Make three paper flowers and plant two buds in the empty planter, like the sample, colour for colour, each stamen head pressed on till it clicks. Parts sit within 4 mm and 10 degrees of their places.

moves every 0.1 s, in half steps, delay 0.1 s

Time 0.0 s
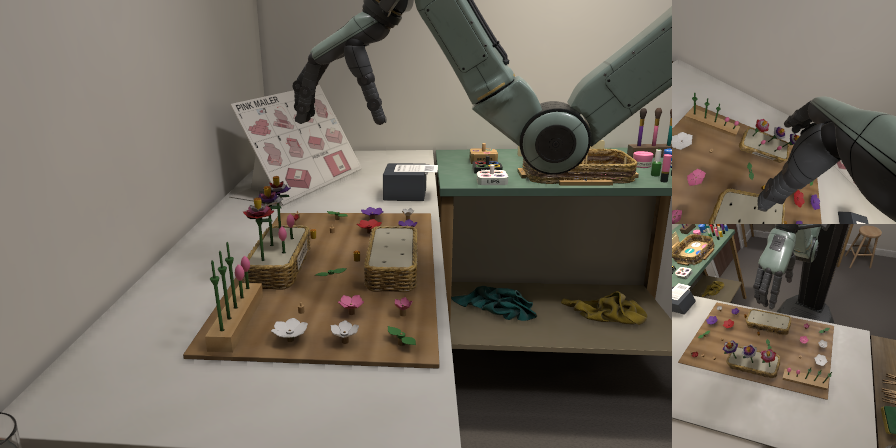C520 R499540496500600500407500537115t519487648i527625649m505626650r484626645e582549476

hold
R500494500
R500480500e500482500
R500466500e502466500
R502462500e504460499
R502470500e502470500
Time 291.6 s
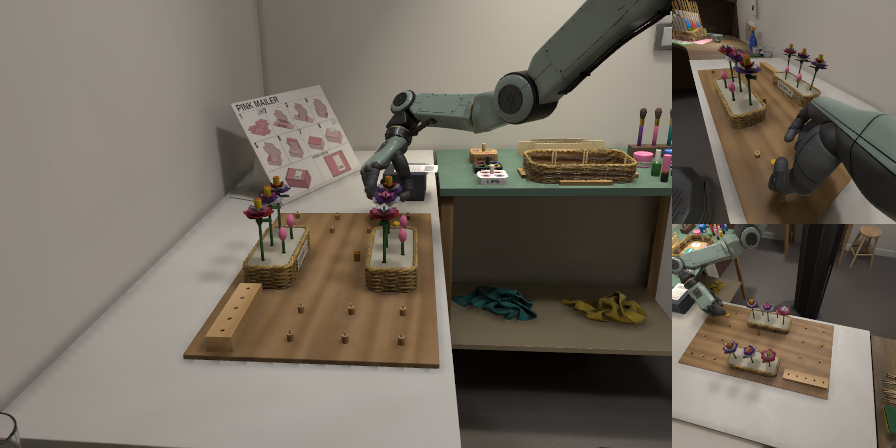C520 R529604570519589459414495449015t522532629i523579631m508552589r487549580e592543545

Rt500501500
Rt500502500
Rt500500499i500498499
Rt501502499i501496499m500500498r500500498
Rt501500500i500499500m500500501r500499500
Rt500502500i500499500m500500499r500500499
Rt500501501i500502501m500500502r500500501
Rm500500501
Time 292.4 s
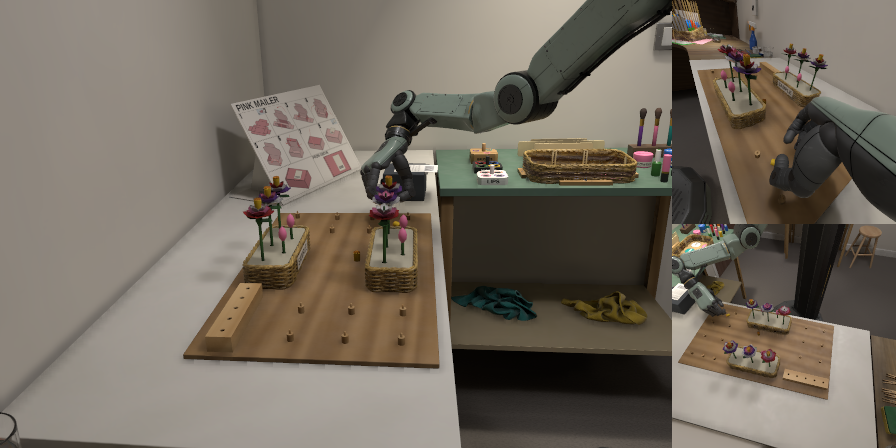C520 R529604570519589459414495449011t522535629i524578631m508552589r487548579e592543545

Rr500500501
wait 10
R500500500501500502500
R500504497512500506500
R502510496522500511500
R503512493526502516500
R503512493526502516500
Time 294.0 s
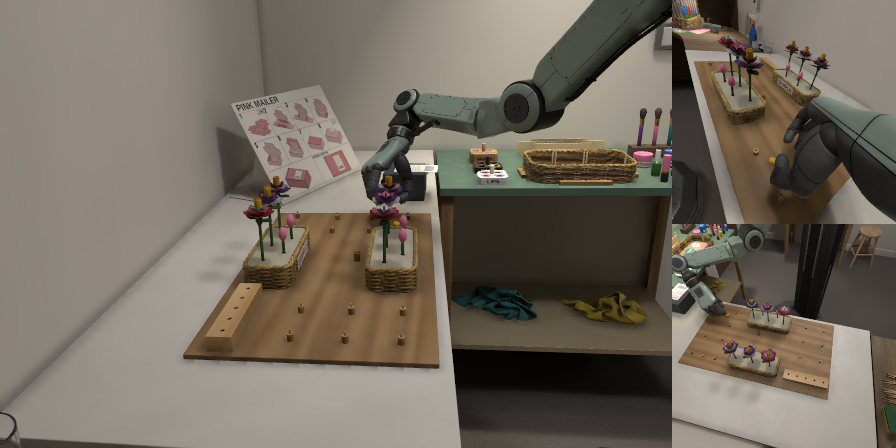C520 R529606570514594469414496449011t522535629i524578631m508552590r487548580e597551537

R501512494528500515500
R501512494528500515500
R501514494525500514500
R501512494524500513500
R500506497516500508500
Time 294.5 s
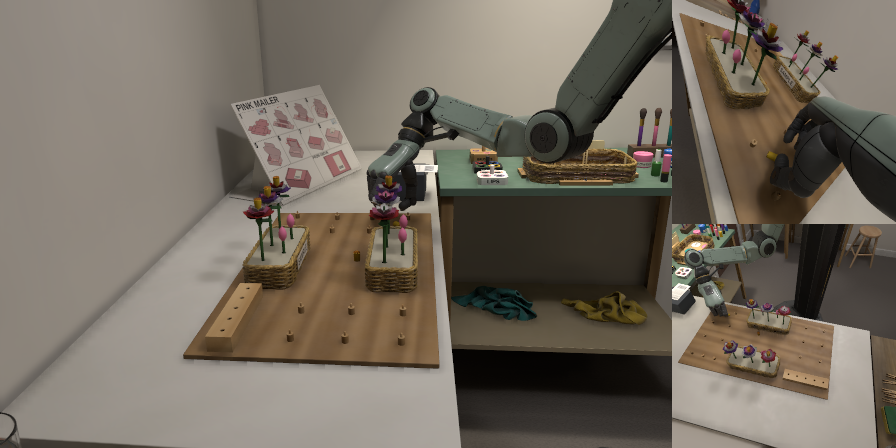C520 R529610570500600494414496449011t522535629i524578631m508552590r487548580e606561524

hold
R500502500
hold
hold
hold
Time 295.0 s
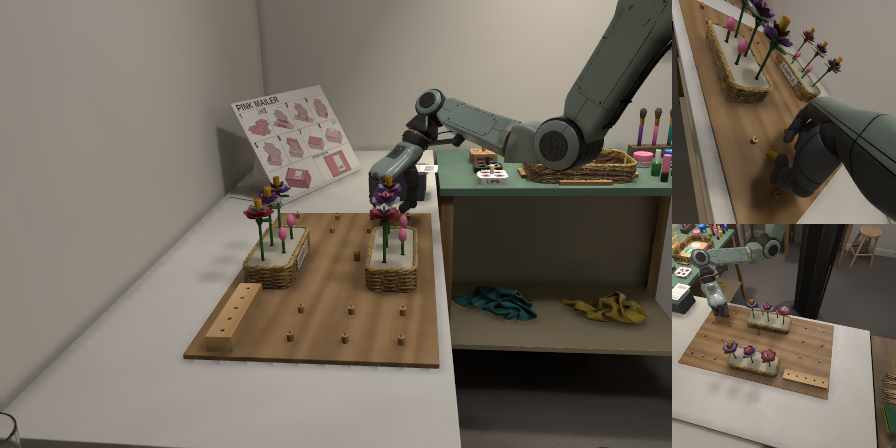C520 R529610570497600498414497449011t522535629i524578631m508552590r487548580e606562523

hold
R500514500500494500500
R500526500500488500500
R498528501500488500500
R498524501500490500500
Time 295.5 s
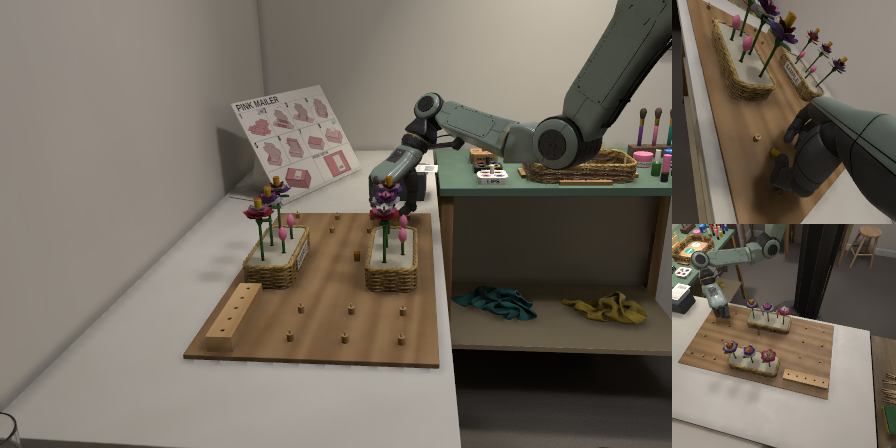C520 R529614569497600498417497444011t522535629i524578631m508552590r487548580e605561525

R500520500
R500514500
hold
R500502500
R500500500
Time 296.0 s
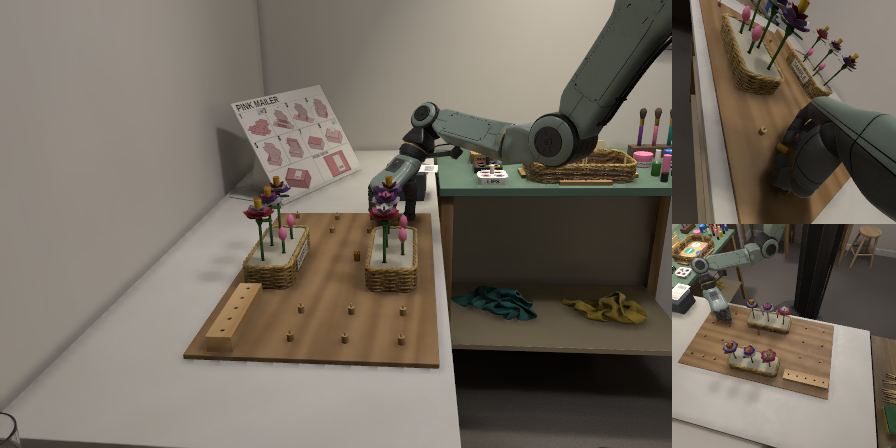C520 R528618570497600498419497441011t522535629i524578631m508552590r487548580e605560525

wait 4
R500502500
R500504500
hold
Rt500499500
Ri499500500
hold
Rt500501500i500498500
Rt500505500i501495500
R500500500
Ri501495500
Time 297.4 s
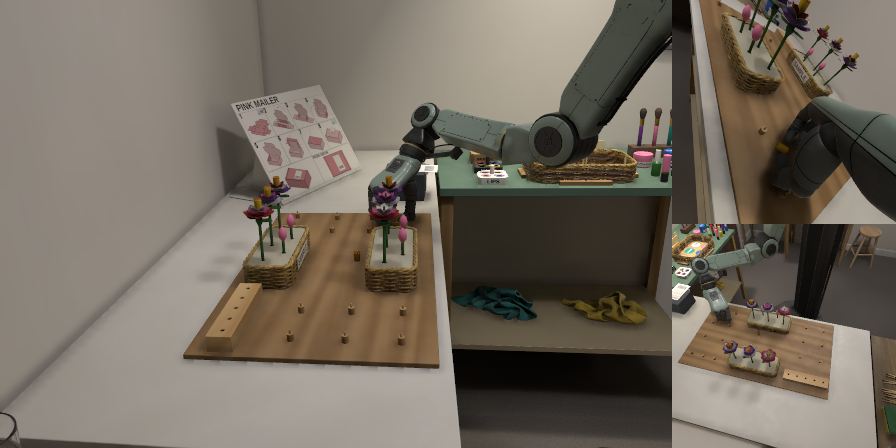C520 R528618570497600498419497441007t522537629i524575631m508552590r487548580e605560525

Ri500495500
Ri500495500
Rt499501500i500495500
Rt500499500i500499500
Rt500501499i500499499m500500498r500500499
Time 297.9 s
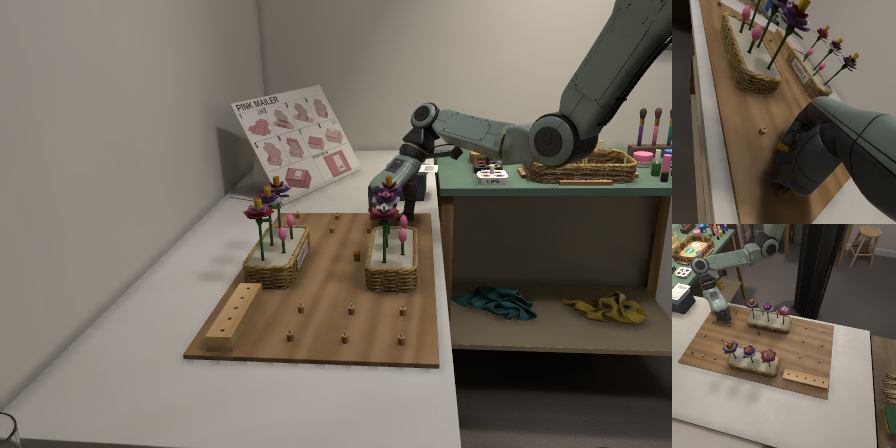C520 R528618570497600498419497441002t522539629i524569631m508552590r487548580e605560525

Rt501503498i501498498m500499496r500500496
Rt501505498i501496498
Rm500500496r500500496
Ri500497499m500500496r500500497
Rm500500496r500500497
